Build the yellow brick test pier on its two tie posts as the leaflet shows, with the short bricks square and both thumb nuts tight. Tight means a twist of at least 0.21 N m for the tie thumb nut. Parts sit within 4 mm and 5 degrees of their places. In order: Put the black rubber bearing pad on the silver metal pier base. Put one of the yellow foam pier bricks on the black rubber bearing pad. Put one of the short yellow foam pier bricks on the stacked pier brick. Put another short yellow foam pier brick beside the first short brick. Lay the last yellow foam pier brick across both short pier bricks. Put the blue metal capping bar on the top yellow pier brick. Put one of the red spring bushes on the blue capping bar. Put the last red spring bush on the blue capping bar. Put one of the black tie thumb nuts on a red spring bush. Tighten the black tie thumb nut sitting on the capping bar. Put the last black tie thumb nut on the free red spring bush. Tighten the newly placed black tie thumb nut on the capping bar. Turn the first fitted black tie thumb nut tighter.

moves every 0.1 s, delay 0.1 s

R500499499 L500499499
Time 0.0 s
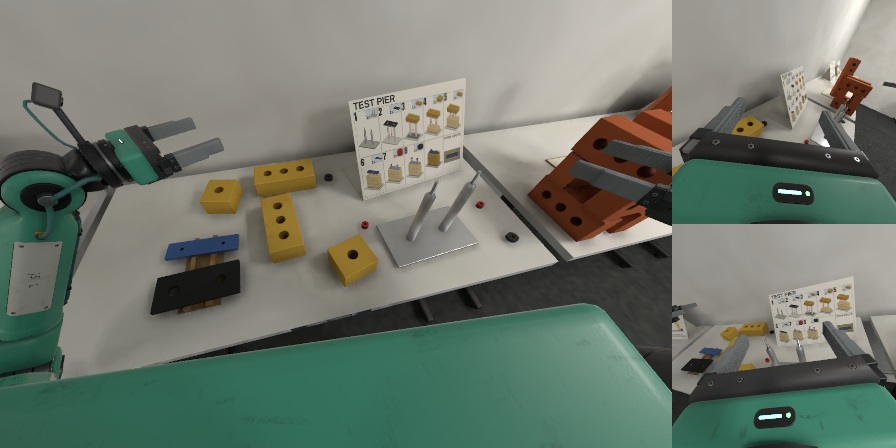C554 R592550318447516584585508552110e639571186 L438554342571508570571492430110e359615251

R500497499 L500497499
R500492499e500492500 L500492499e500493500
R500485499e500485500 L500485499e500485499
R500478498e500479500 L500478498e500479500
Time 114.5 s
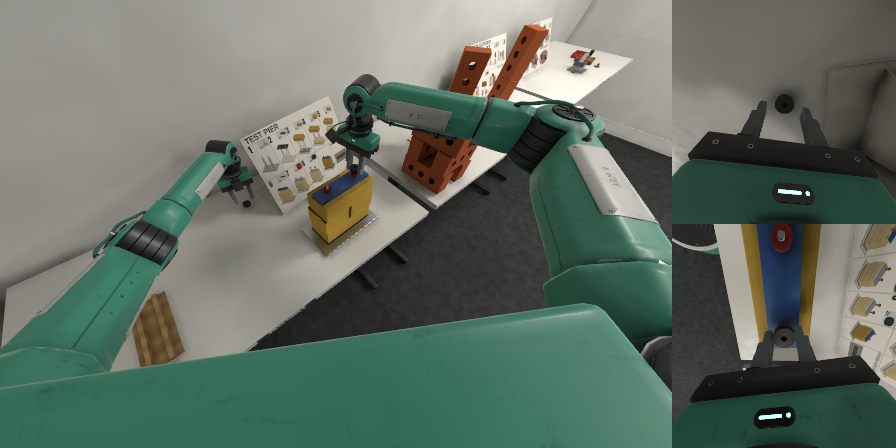C554 R512613384499600500430499572031e592555335 L407661399500600500587500549050e397599305

R500499499499557500500
R500499499499557500500
R500499499499556500500
R500499499499556500500
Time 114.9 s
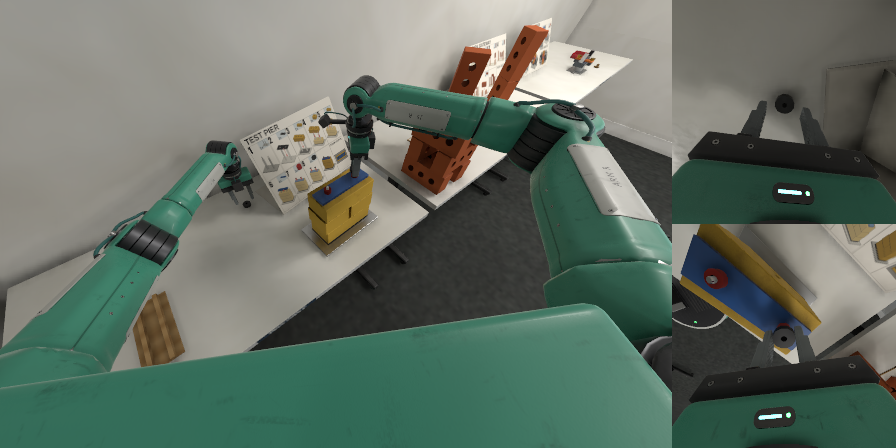C554 R512614384499600500507500600031e592555335 L407662399500600500587500549050e397599306

R500499499499557500500
R500499499499556500500
R500499499500556501500
R500499499500557501500
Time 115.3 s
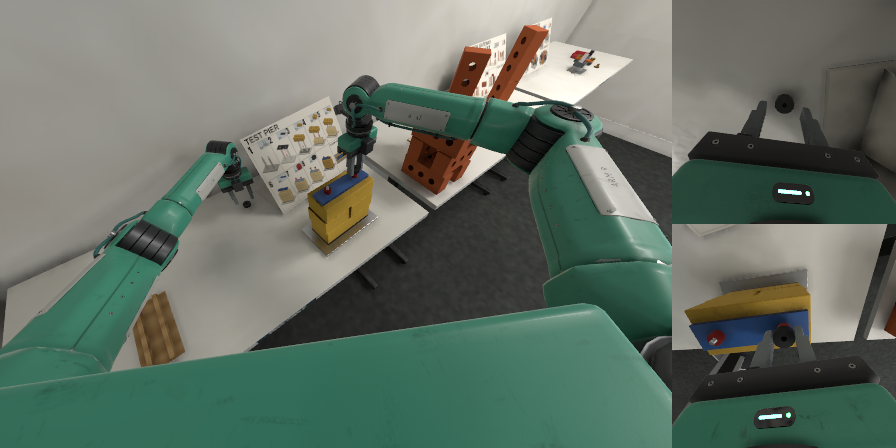C554 R512614384500600500579500562030e591556335 L407662399500600500587500549050e397599306

R500499499499557501500
R500499499499556501500
R500499499499557500500
R500499499500557500500
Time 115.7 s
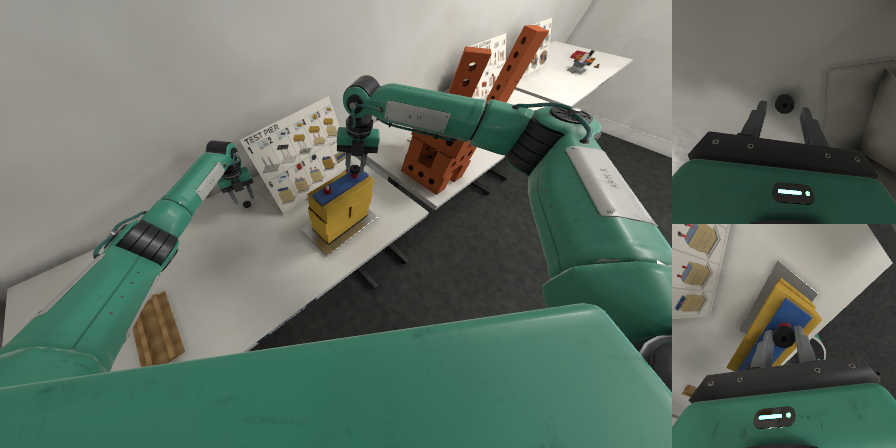C554 R512614384499600500598500483030e592556335 L407662399500600500587500549050e397599306

R500499499500556500500e499499500
R500499499500556500500
R501499499499556500500
R501499499499553500500
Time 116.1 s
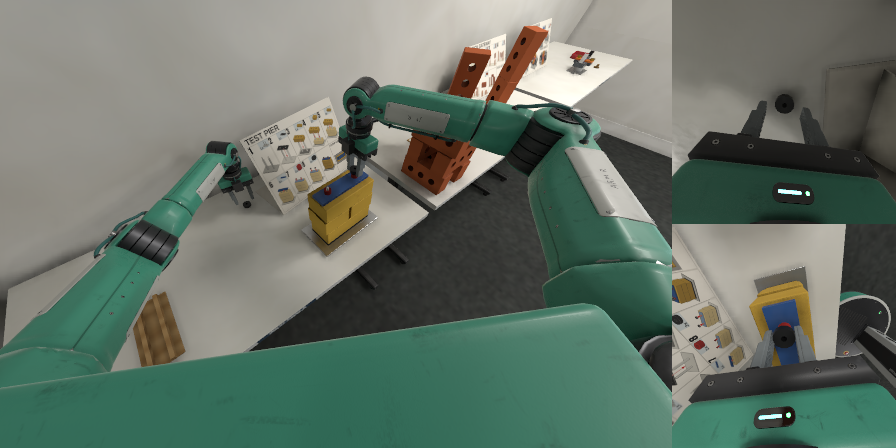C554 R512615384500600500553500415030e592557335 L407662399500600500587500549050e397599306

R500499499499533500500
R500499499500512500500
hold
hold
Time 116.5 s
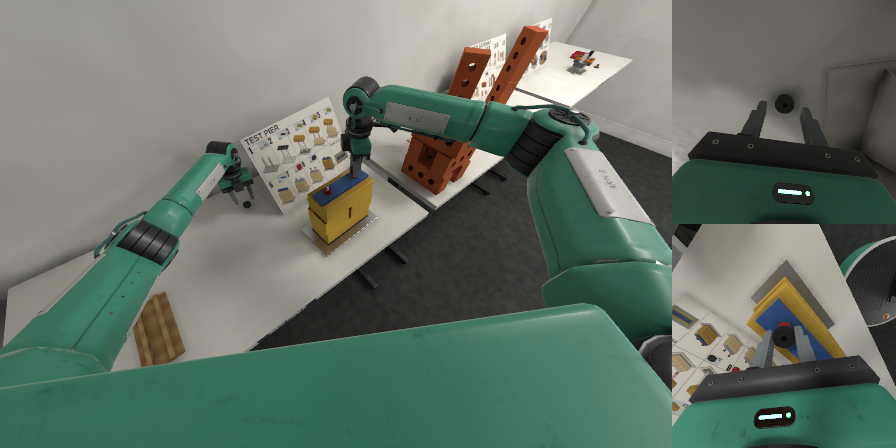C554 R512615384499600500515500401030e592557335 L407662399500600500587500549050e397599306

R501499499500478500510
R501499499500457500509
R501499499500449500500
R500499499501449500500
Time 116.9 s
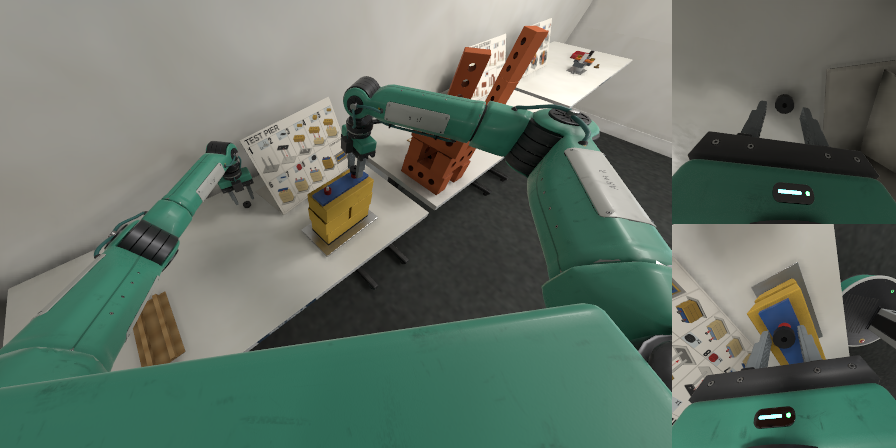C554 R512615384499600499553500415039e592557335 L407662399500600500587500549050e397599305

R500499499501448500500
R500499499501448500500e496497502
R500499499501449500500
R500498499501448500500
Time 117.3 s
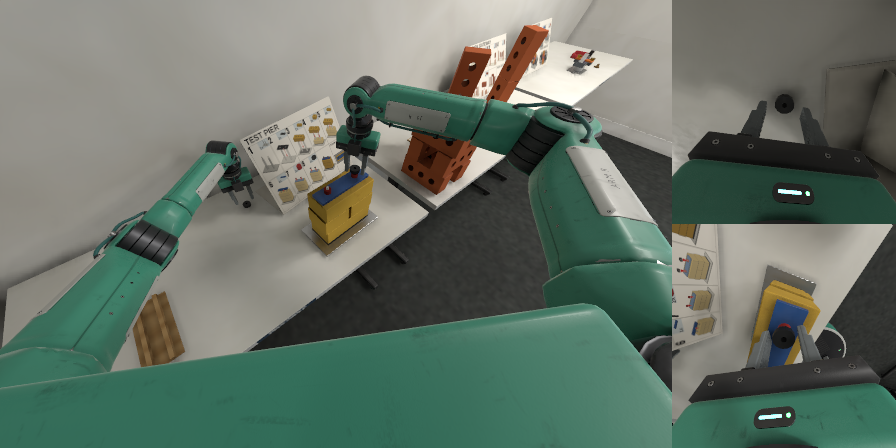C554 R512614384499600500597501475039e592556335 L407661399500600500587500549050e397599305

R500499499500448500500
R500499498500448500500
R500499498501448500500
R501499499501448500500
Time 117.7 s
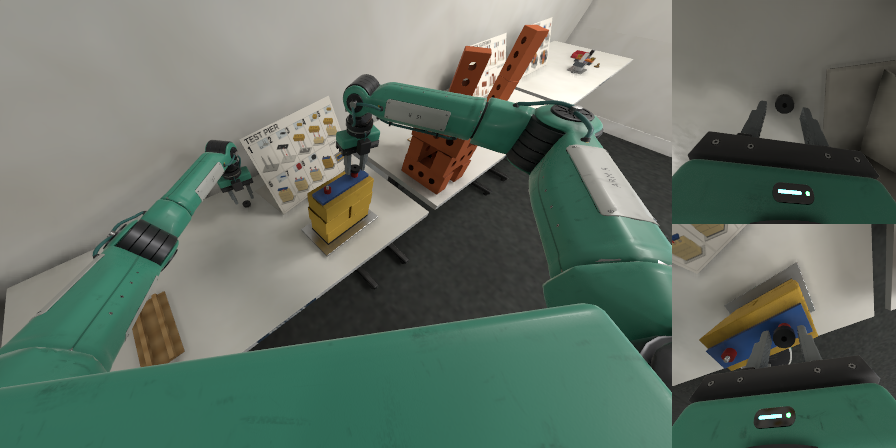C554 R512614384499600499586501550039e592556335 L407661399500600500587500549050e397599305

R501500499501449500500
R500499499501448500500
R500499499500449500500e497497501
R500499499500448500500
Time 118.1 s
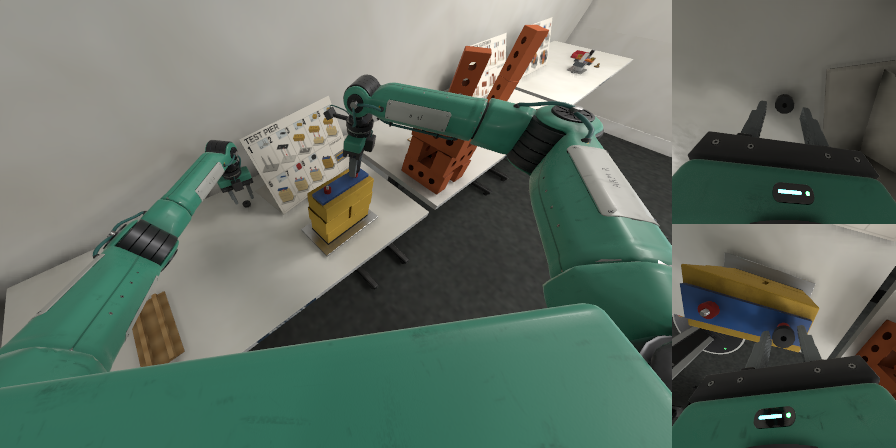C554 R512614384499600500528500596039e592556335 L407661399500600500587500549050e397599305

R500499499501448500500
R500499499501449500500
R500499499501449500500
R500499499501449500500
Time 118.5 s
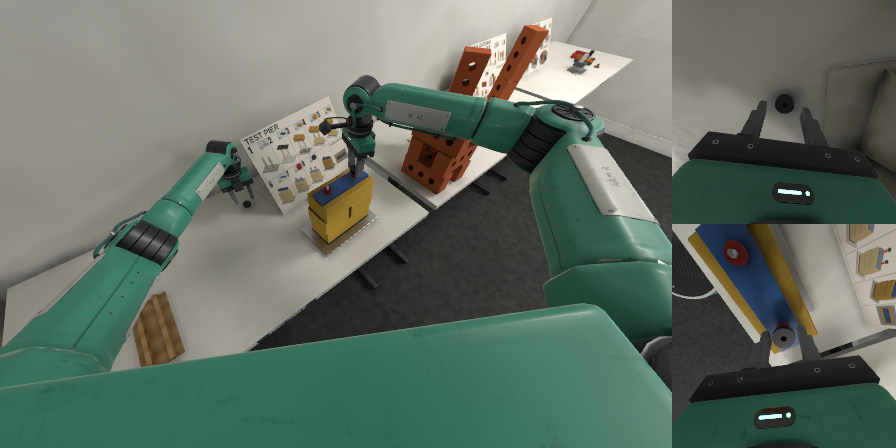C554 R512614384499600500453500588039e592555335 L407662399500600500587500549050e397599305

R501499499500449500500
R501499499500448499500
R500499499501449500500
R500499499501456500483
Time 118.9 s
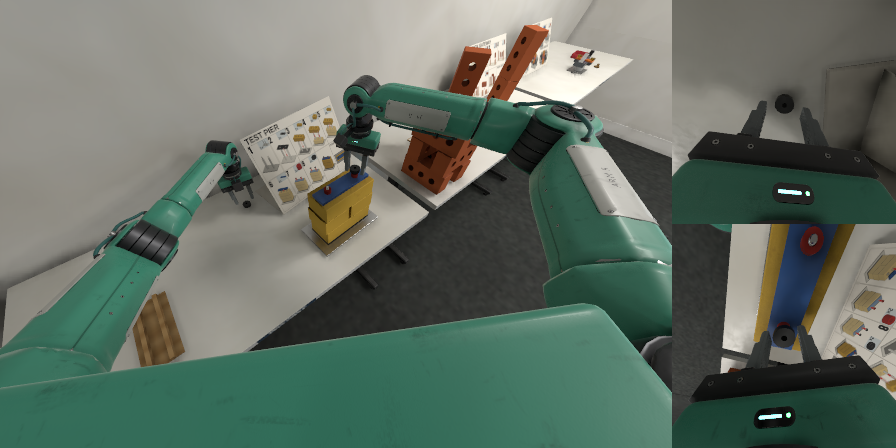C554 R512614384499600500405500531039e592556335 L407662399500600500587500549050e397599305

R500499498500493500500
R500499498499534500500e497498501
R500499498499552500500
R500499498500556500500
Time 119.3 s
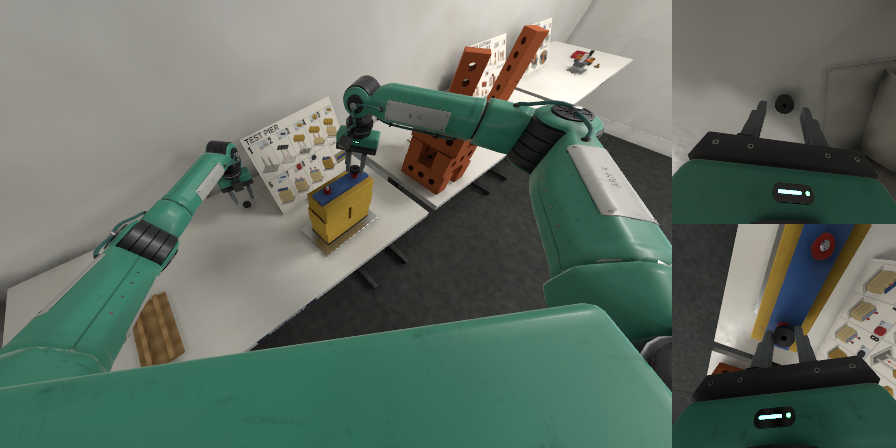C554 R512615384499600499407499538031e592556335 L407662399500600500587500549050e397599305

R500499498500557500500
R500499499499556500500
R500499499499556500500
R500499499499556500500
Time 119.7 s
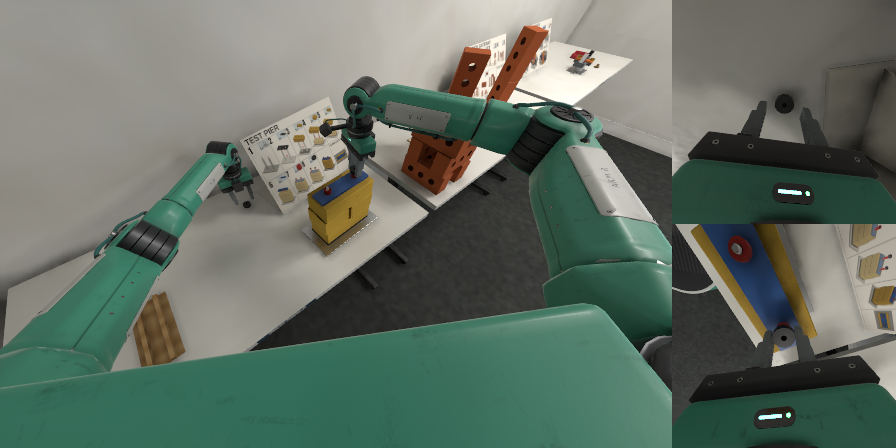C554 R512615384499600500466500594031e592556335 L407662399500600500587500549050e397599305

R500499499500556500500
R500499499500557500500
R500499499499556500500e497499501
R500499499499556500500
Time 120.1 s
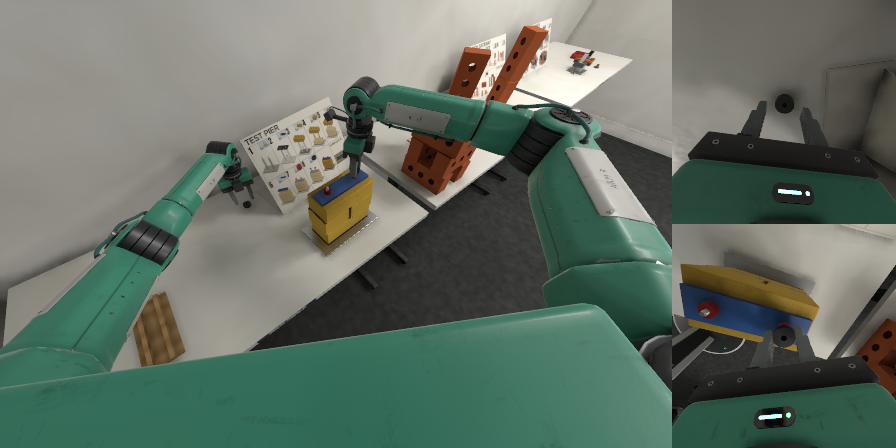C554 R512615384500600500547500588030e592557335 L407662399500600500587500549050e397599306

R500499500500556500500
R500499500500556500490
R500499500500557500500
R500499500500557501500
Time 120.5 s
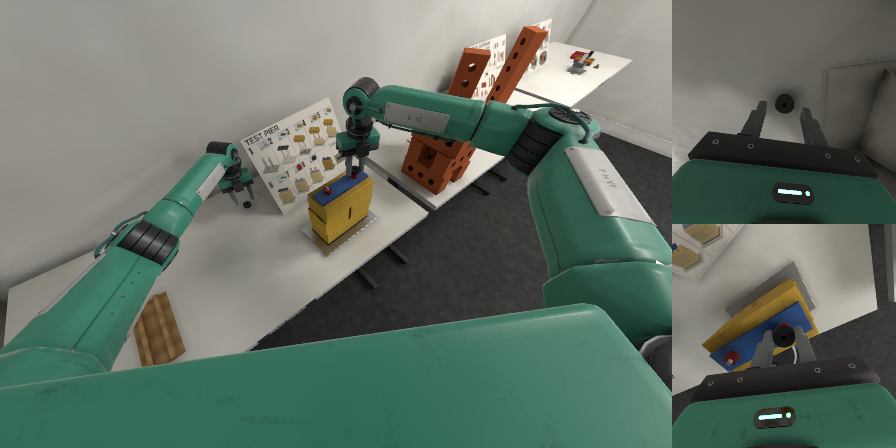C554 R512615384500600500597500524030e592557336 L407662399500600500587500549050e397599306

R500499500500556501500
R500499500500556500500e497500501
R501499500499556500500
R501499500499556500500
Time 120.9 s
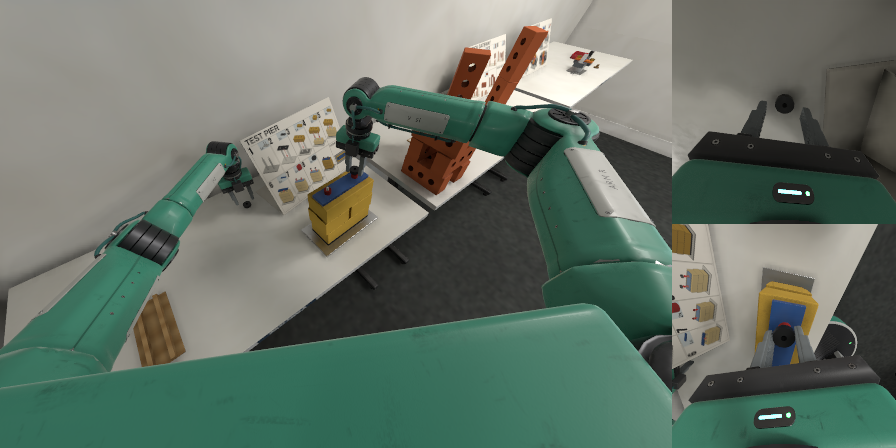C554 R512615384500600500583500444030e592557335 L407662399500600500587500549050e397599306

R501499500500557500500
R501499500500553500500
R501499499500534500500
hold
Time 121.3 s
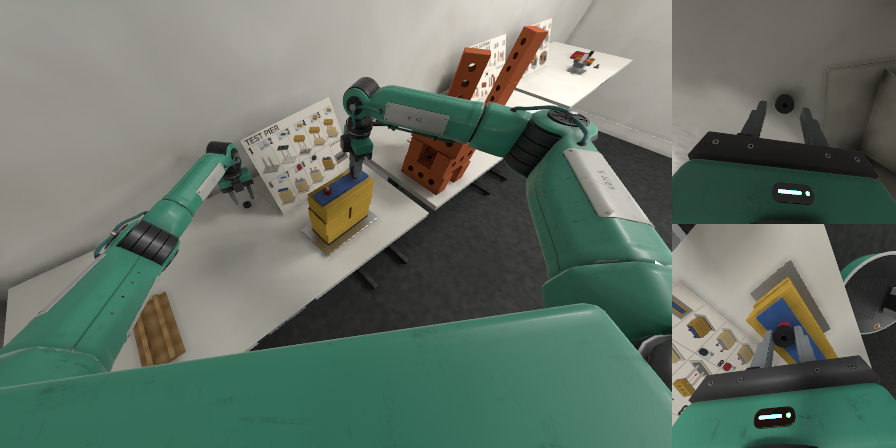C554 R512615384499600500520500402030e592558335 L407662399500600500587500549050e397599306

hold
hold
R501499499500477500510
R501499499501454500509e496497502
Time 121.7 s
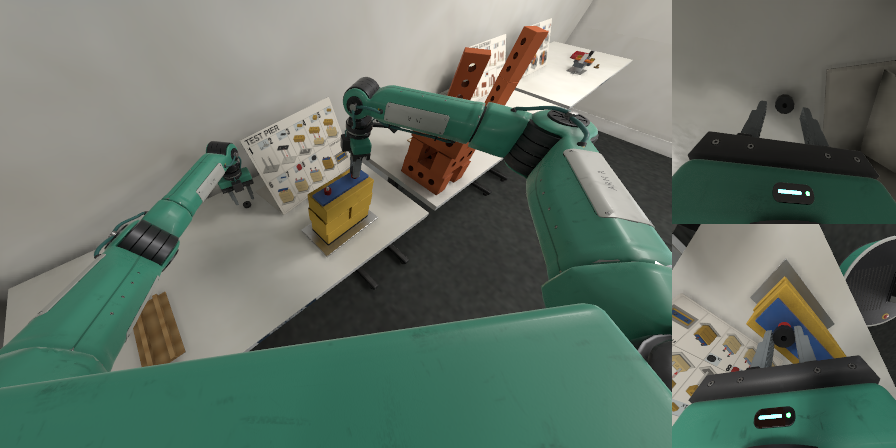C554 R512615384499600500519500402030e592558335 L407662399500600500587500549050e397599305

R501499499501444500500
R500499499501444500500
R500499499500444500500
R500499499500444500500
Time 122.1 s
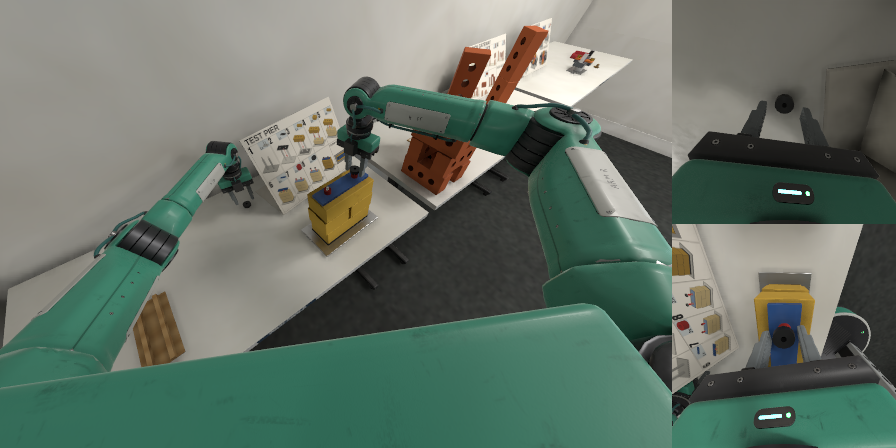C554 R512615384499600500585500447039e592557335 L407662399500600500587500549050e397599305

R500499499501444500500
R500499499501444500500
R500499499501444500500
R500499499501444500500
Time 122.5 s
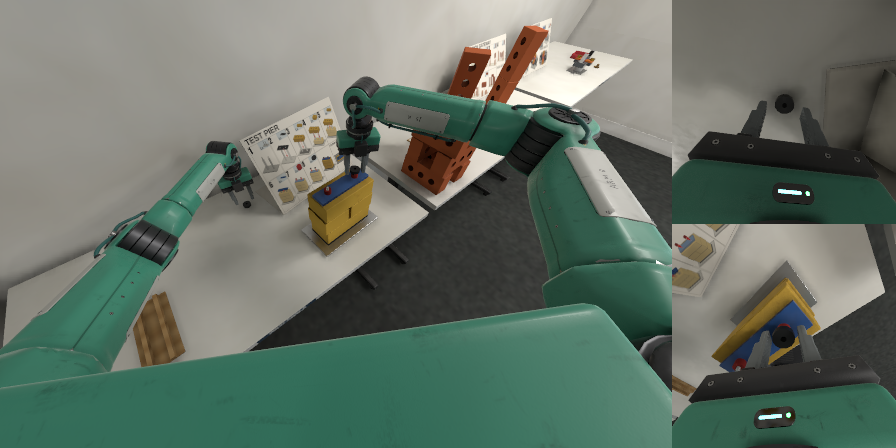C554 R512615384500600499596501527039e592557335 L407662399500600500587500549050e397599305

R500499499501444500500
R500499499500444500500e497499501
R500499498500443500500
R500499498501443500500
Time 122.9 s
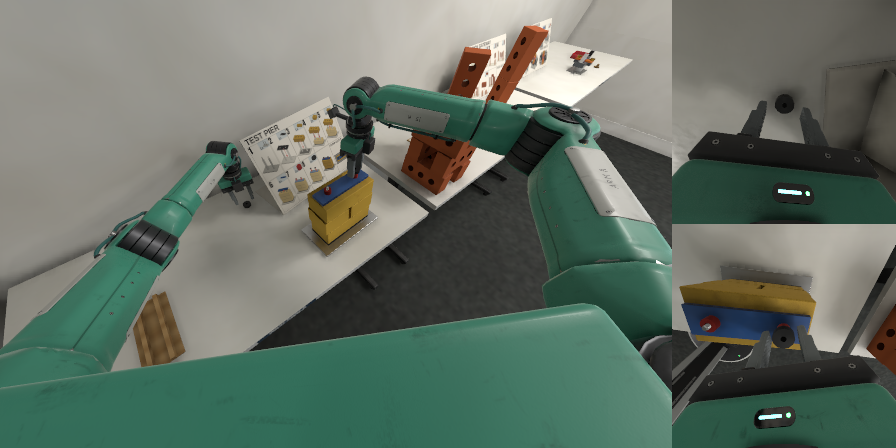C554 R512615384499600499544501590039e592556335 L407662399500600500587500549050e397599305

R501499499501444500500
R501499499500444500500
R500499499500445500500
R500499499501445500500
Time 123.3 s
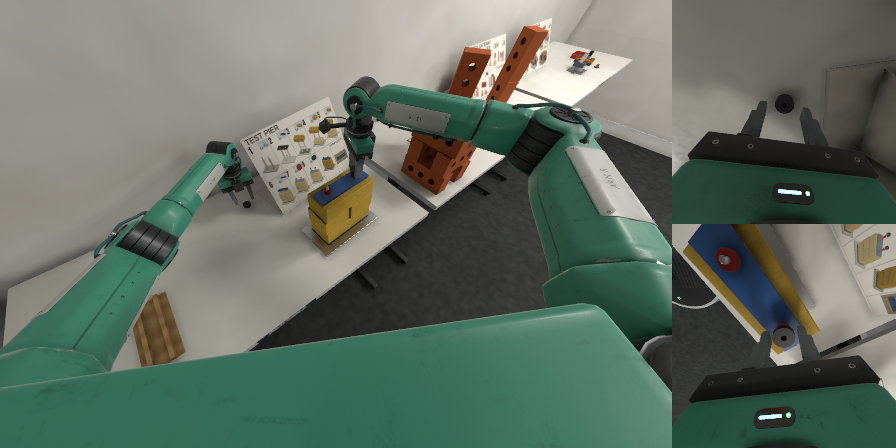C554 R512615384499600499463500593039e592556335 L407662399500600500587500549050e397599305

R500499499501444500500e497499501
R500499499500444500500
R500499499500444500500
R501500499501452500484
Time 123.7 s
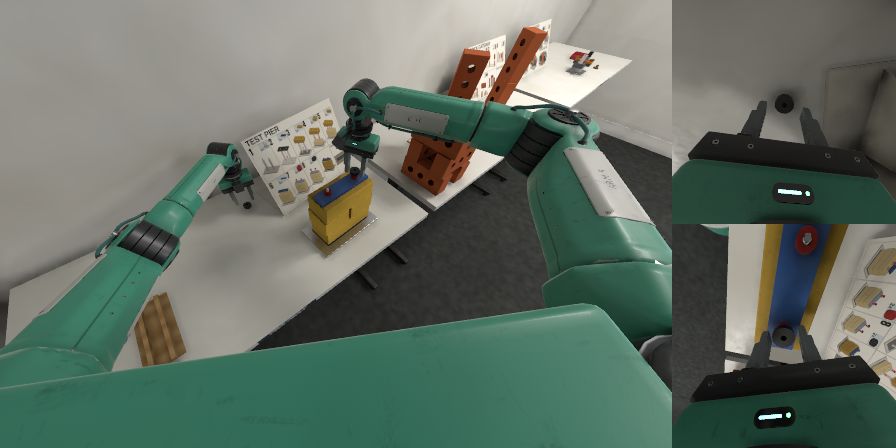C554 R512616384499600499406499534039e592557335 L407663399500600500587500549050e398599306

R501499499501491500500
R500499498500532500500
R500499498499552500500
R500499498499555500500e496497502
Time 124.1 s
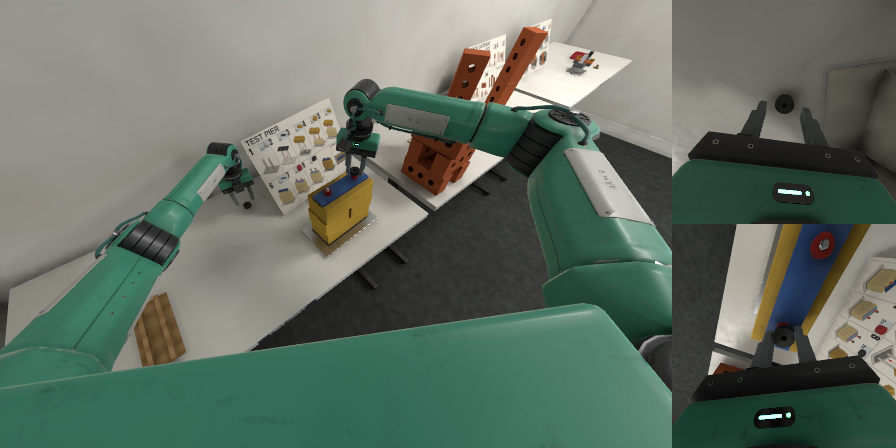C554 R512616384499600500407499538030e592557335 L407663399500600500587500549050e398599305

R500499498499557500500
R500499498499556500490
R500499499499556500500
R500499499499556500500
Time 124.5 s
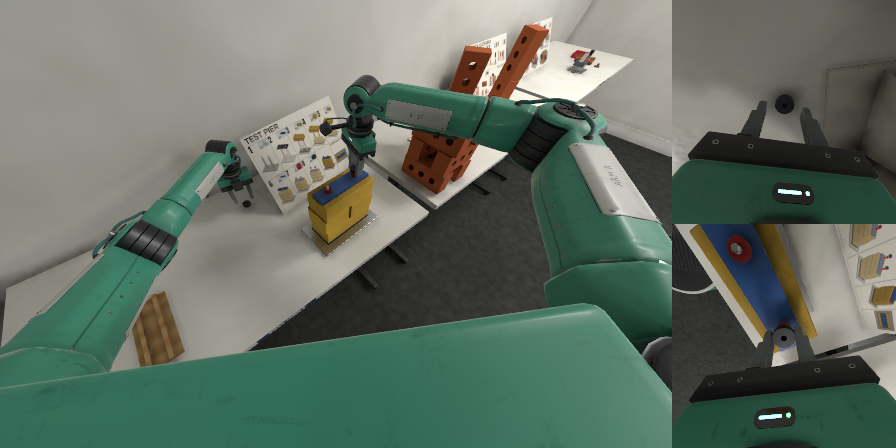C554 R512614384499600500466500594030e592555335 L407661399500600500587500549050e397599305

R500499499499557500500
R500499499499556500500
R500499499500556500500
R500499499500556501500
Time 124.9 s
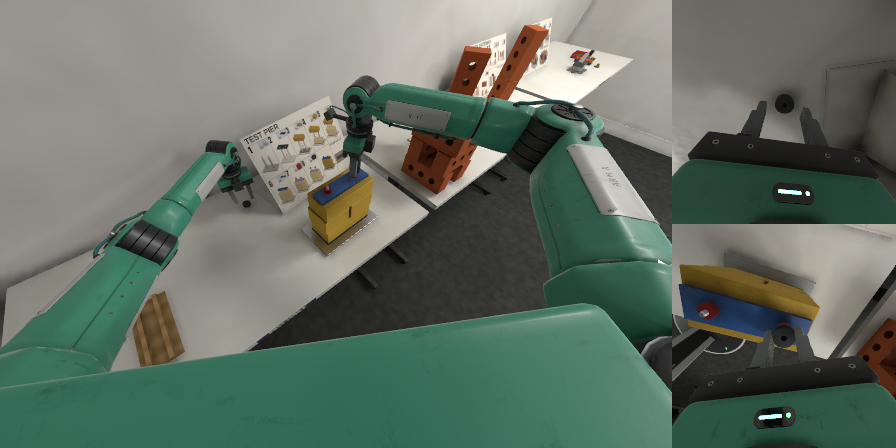C554 R512614384500600500547500588030e592555335 L407661399500600500587500549050e397599306

R500499500500557501500
R500499500499557500500
R500499500499556500500
R500499500500557500500
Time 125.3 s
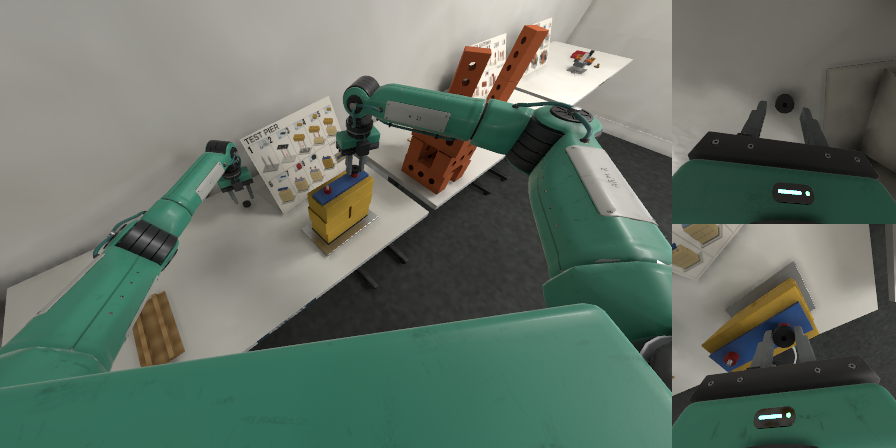C554 R512614384500600499597501524030e592556336 L407661399500600500587500549050e397599306

R500499500500556500500
R500499500500556500500e497498501
R501499500500556500500
R501499500500557500500
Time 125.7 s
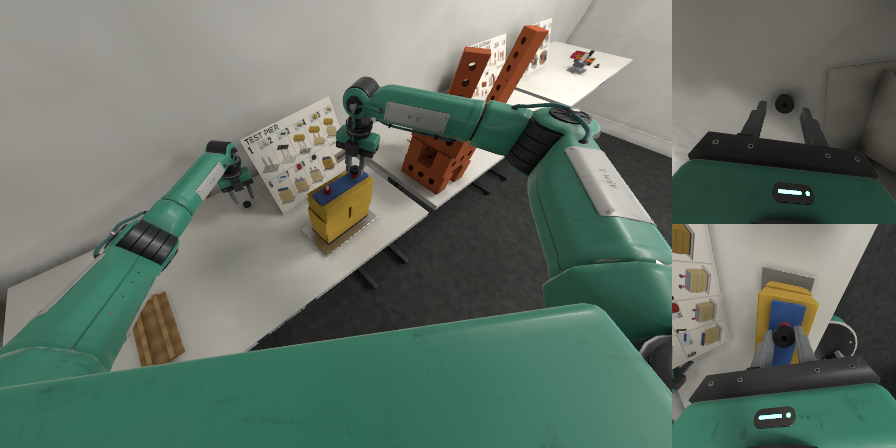C554 R512615384499600500582500443030e592557335 L407662399500600500587500549050e397599306

R501499500500556500500
R501499500499552500500
R501499499499533500500
R501499499500513500500
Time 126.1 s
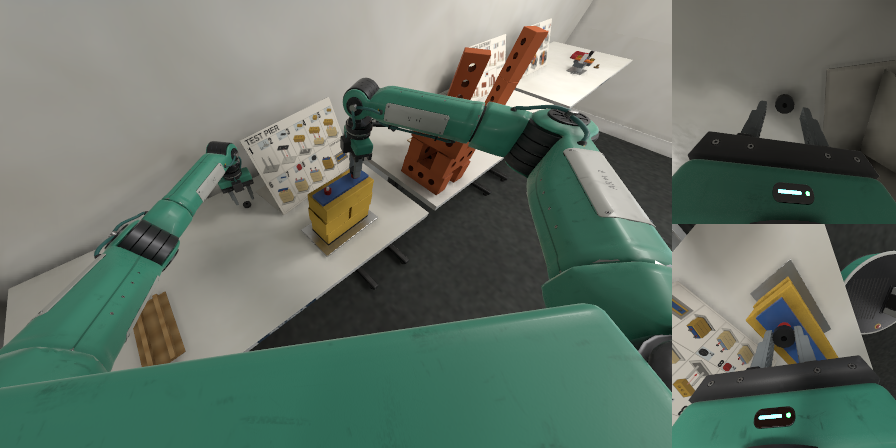C554 R512615384499600500520500402030e592557335 L407662399500600500587500549050e397599306

hold
hold
R501499499500477500510
R501499499500454500509
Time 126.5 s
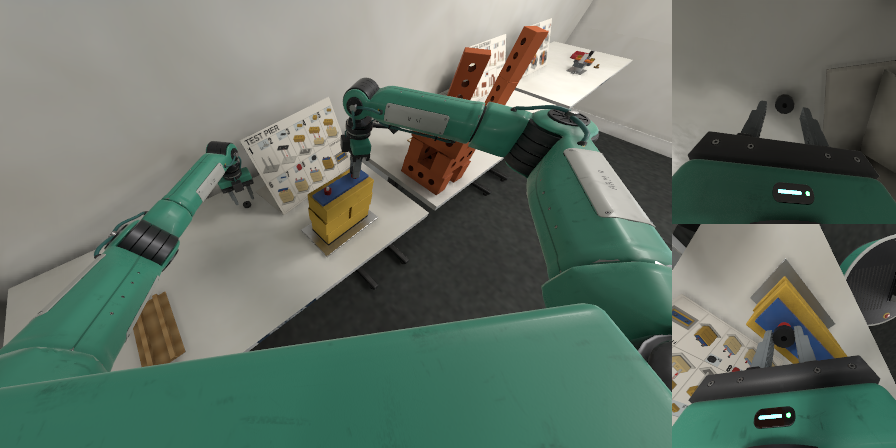C554 R512615384499600500519500402031e592557335 L407662399500600500587500549050e397599306

R501499499501445500500
R500499499501444500500
R500499499501444500500
R500498499501445500500
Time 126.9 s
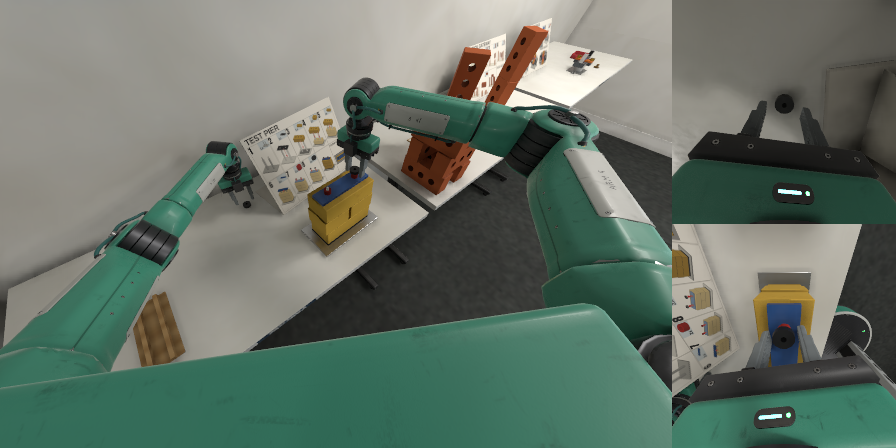C554 R512615384499600500584500446039e592557335 L407662399500600500587500549050e397599305

R500499499501444500500
R500499499501444500500e496497502
R500499499500445500500
R500498499500444500500
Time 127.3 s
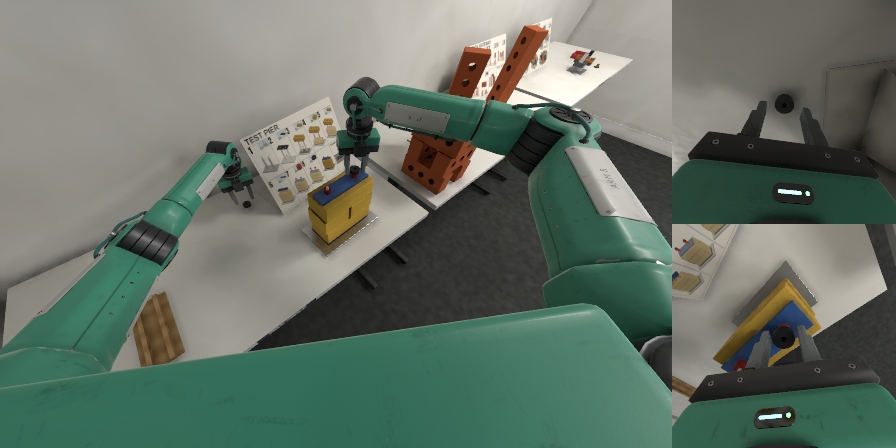C554 R512614384499600500597501525039e592556335 L407661399500600500587500549050e397599305

R500499499501445500500
R501500498501444500500
R501499498501444500500
R500499499501445500500
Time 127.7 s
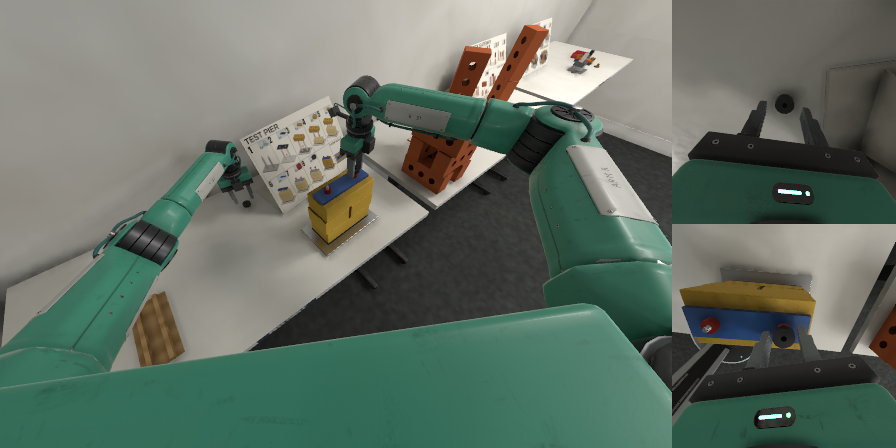C554 R512614384499600500547501588039e592556335 L407661399500600500587500549050e397599305

R500499499500445500500
R500499499500445500500e497497501
R500499499501444500500
R500499499501444500500
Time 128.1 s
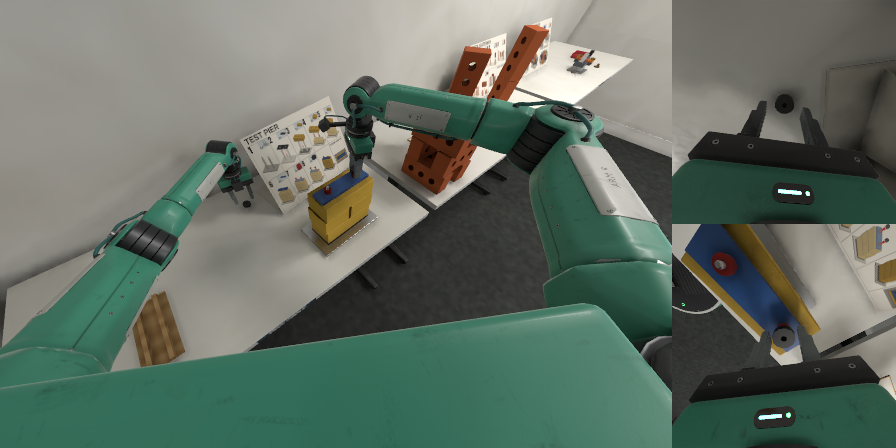C554 R512615384499600500467500595039e592556335 L407662399500600500587500549050e397599305

R500499499501445500500
R500499499501444500500
R501499499500445500500
R500499499500453500484
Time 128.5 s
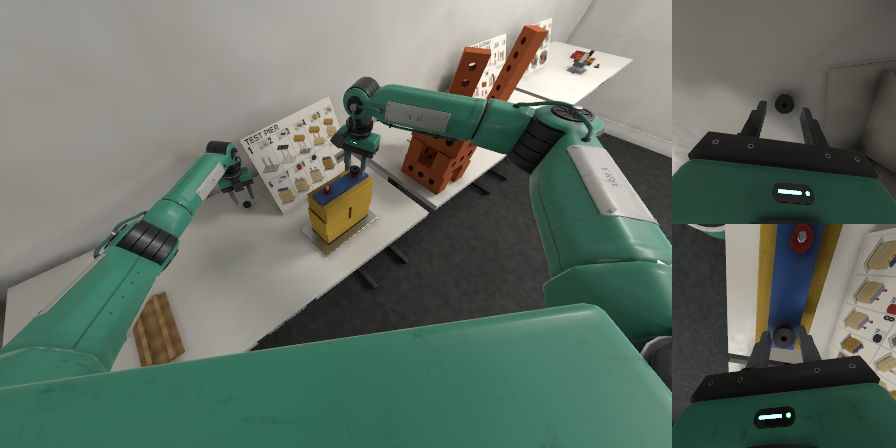C554 R512615384499600500408499540039e592556335 L407662399500600500587500549050e397599305

R500499499500490500500
R500500499500532500500
R500500499500552500500
R500501499499556500500
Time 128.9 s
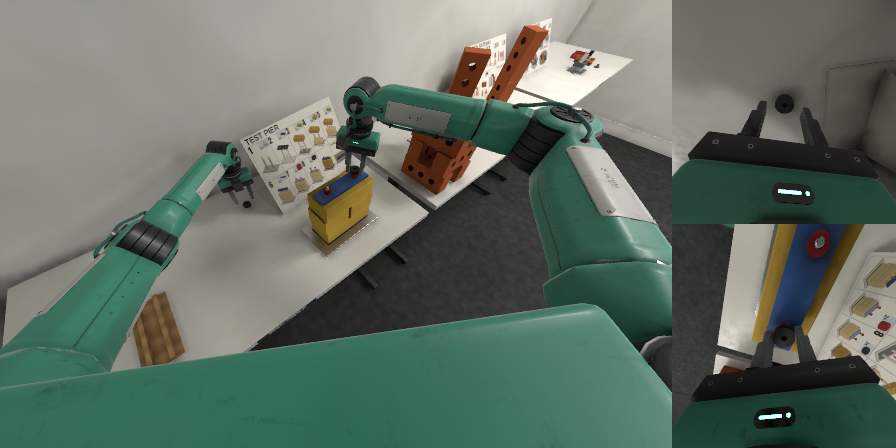C554 R512615384499600500410499544031e592556335 L407662399500600500587500549050e397599306

R500501499499555500500e497499501
R500501499499555500500
R500501499499555500500
R500501499499555500500
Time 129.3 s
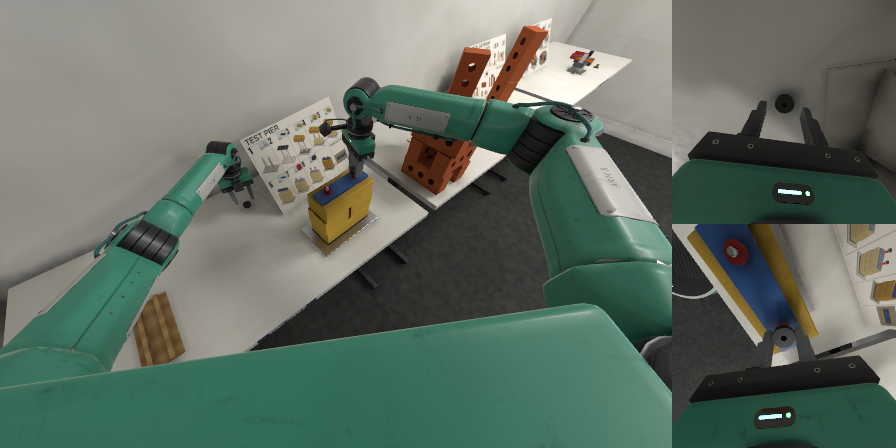C554 R512615385499600500471500596031e592556335 L407662399500600500587500549050e397599306

R500501499499555500500
R500501499499555500500
R500501499499556500500
R500501499500556500500
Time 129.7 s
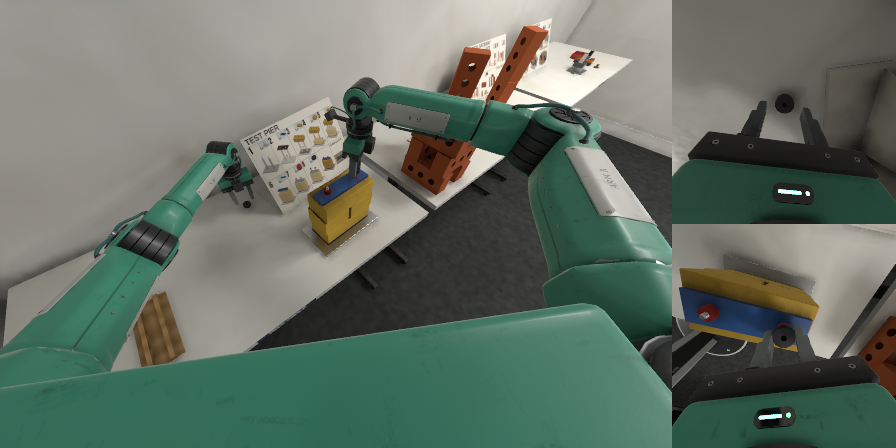C554 R512615384499600500550501586031e592556336 L407662399500600500587500549050e397599306

R500501500500555500500
R500501500499555500500
R500501500499555500500e497499501
R500501500500556500500
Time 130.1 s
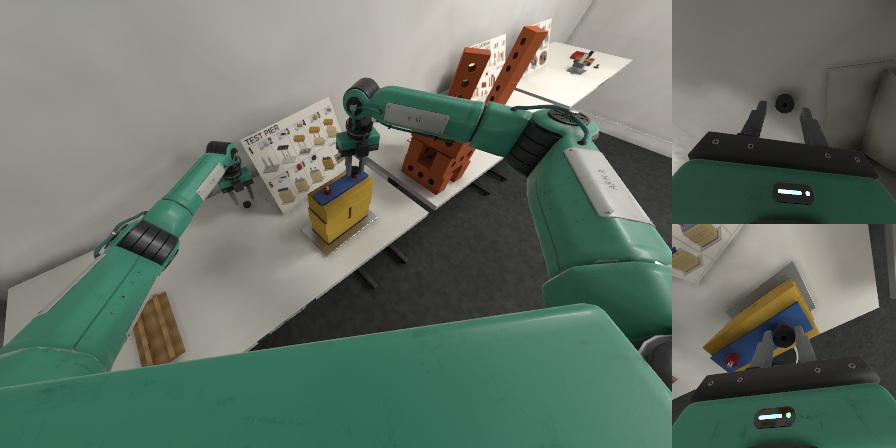C554 R512615384500600500597500522031e592557336 L407662399500600500587500549050e397599306

R500501500500556500500
R500501500500555500500
R501501500500556501500
R501501500499556501500
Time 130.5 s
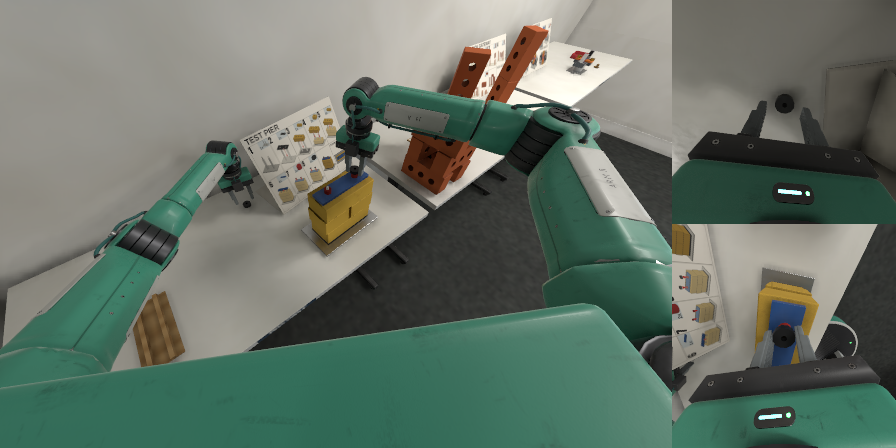C554 R512615384500600500582500443031e591556336 L407662399500600500587500549050e397599306

R501501500499556500500
R501501500500552500500
R501501499500533500500
hold
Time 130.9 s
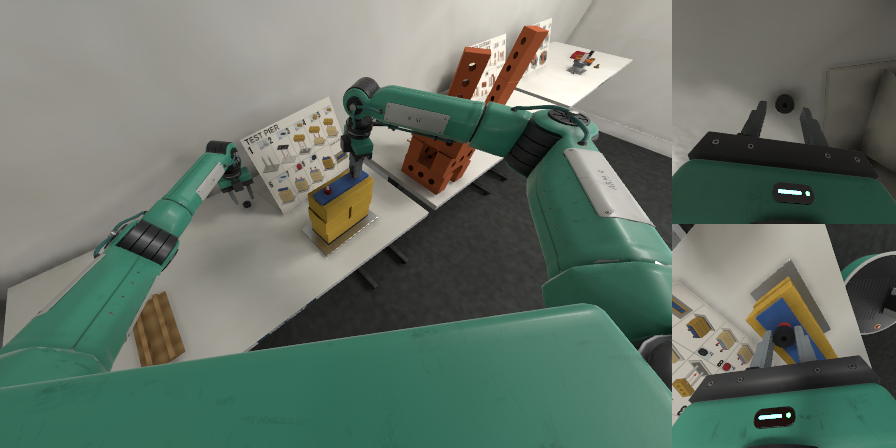C554 R512615384499600500520500402031e592557335 L407662399500600500587500549050e397599306

hold
hold
hold
R501501499500479500516
R501501499500457500500
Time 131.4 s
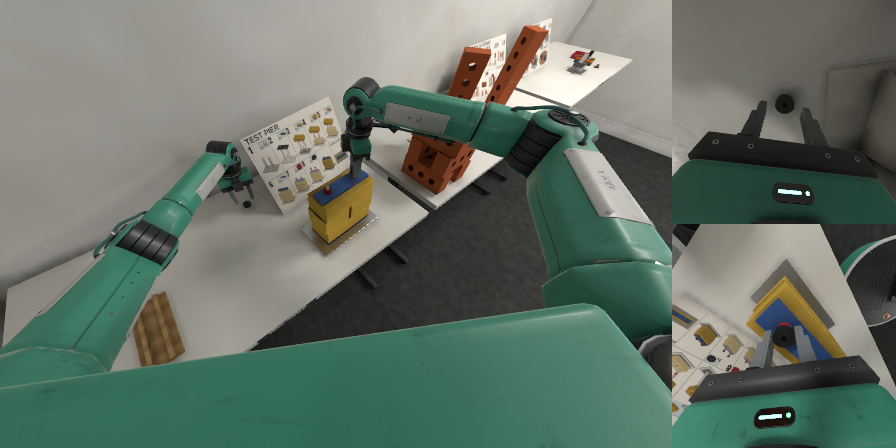C554 R512615384499600500519500402031e592558335 L407662399500600500587500549050e397599306

R501500499500448500500
R500498499500448500500e497495501
R500498499501448500500
R500498499501449500500
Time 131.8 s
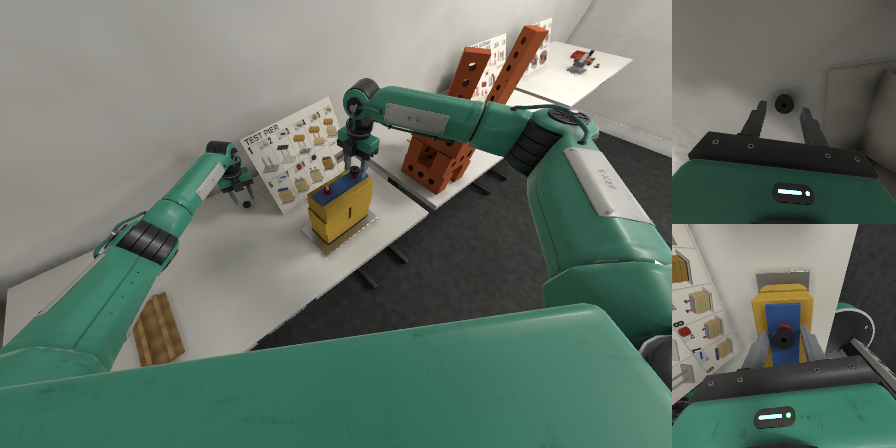C554 R512616384499600499581500442047e592557335 L407662399500600500587500549050e397599305

R501500498501449499500
R501500499500449499500
R501499499500449500500
R500499499500449500500
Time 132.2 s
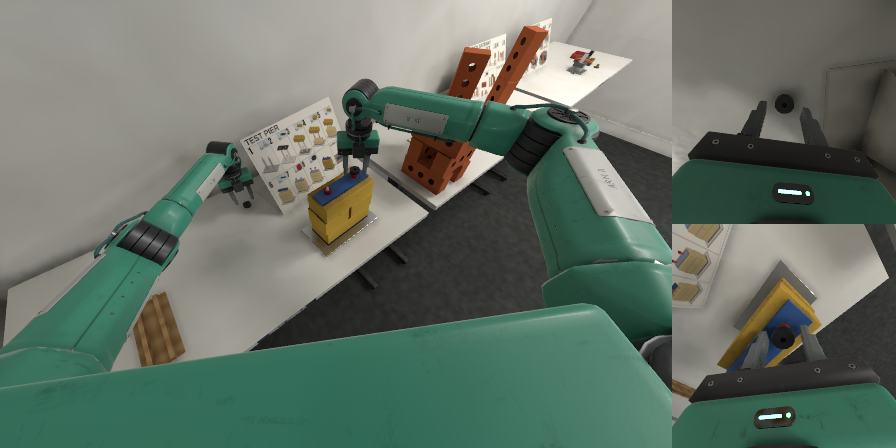C554 R512616384501600499599499514047e591557335 L407662399500600500587500549050e397599305

R500499499501449500500
R500499499501448500500
R501499499500448500500
R501497499500452500500
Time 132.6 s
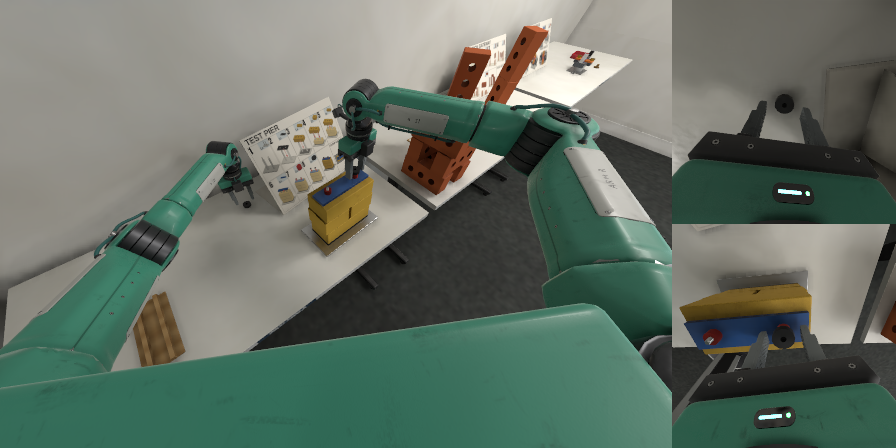C554 R512616384500600500561500579047e592557335 L407662399500600500587500549050e397599306

R500484499501470501500
R500471498502490504500
R499467497503499509500
R499471497504502514500
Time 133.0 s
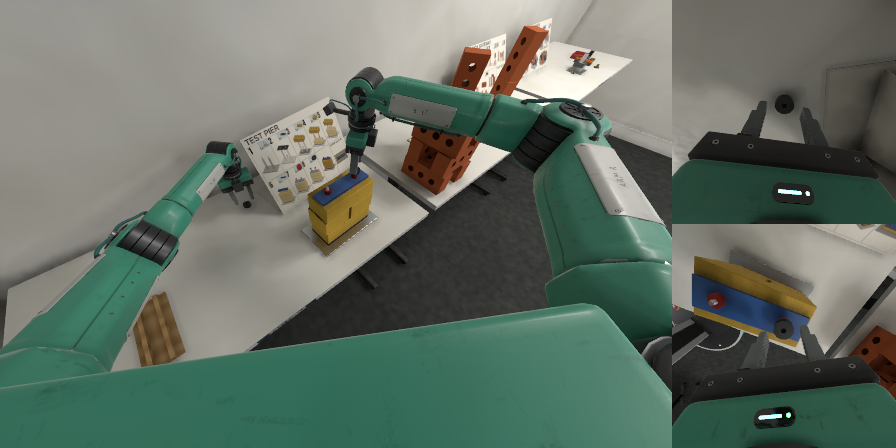C554 R512608384496600502529499596047e593554335 L407662399500600500587500549050e397599305

R503477494505502516500
R507483490505502516500e533504484
R511489485505502517500
R515494480506502517500
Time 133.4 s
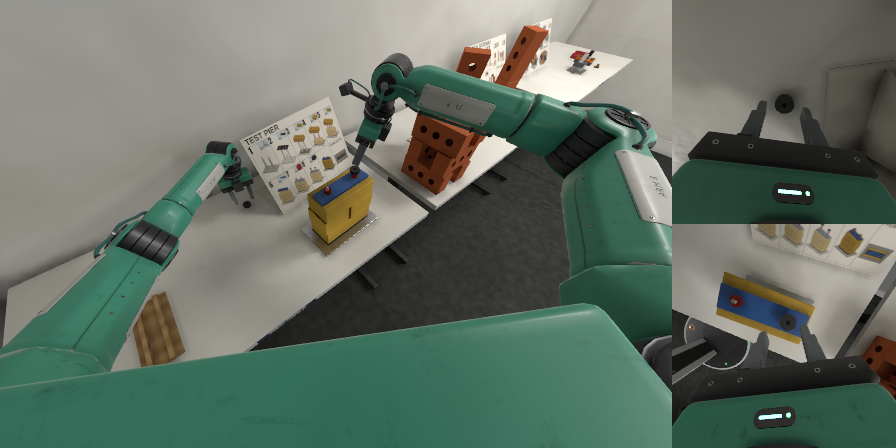C554 R514599381473596510532499595047e606554329 L407662399500600500587500549050e397599305

R519502476506502516500
R521506474505501517500
R523511473505501517500
R524515472506502516500
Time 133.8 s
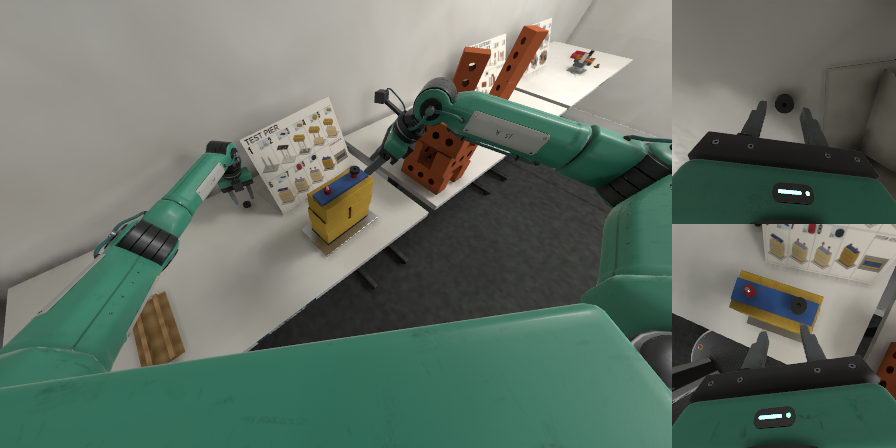C554 R522600371451585519535500594047e625560315 L407662399500600500587500549050e397599306

R524519471506502516500
R524522471505501516500
R522523473505501515500
R519521477505501513500
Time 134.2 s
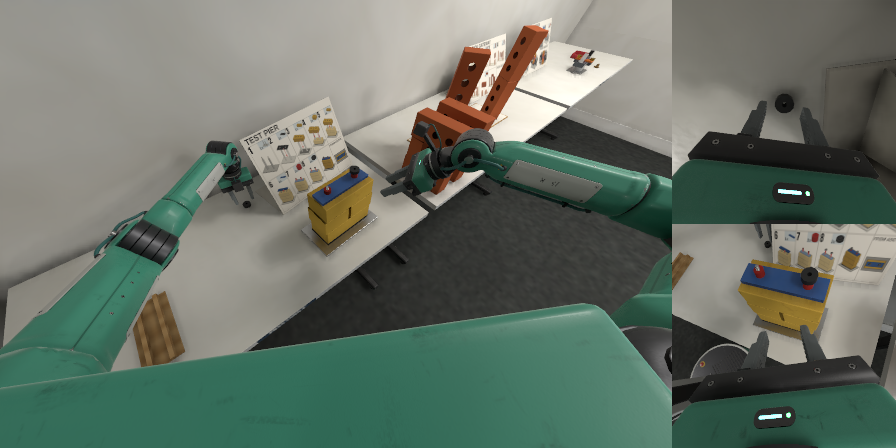C554 R532609360433569527537500593047e643566293 L407662399499600500587500549050e397599306

R514516483504501509500
R510512488502501506500
R504506493501500503500
hold
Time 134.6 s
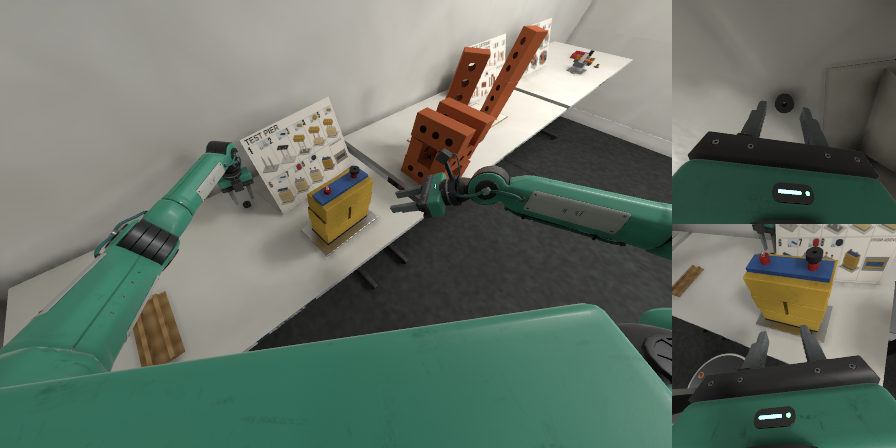C554 R538616353426559531539500592047e650566279 L407662399499600500587500549050e397599306

hold
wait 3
R498499499
hold
hold
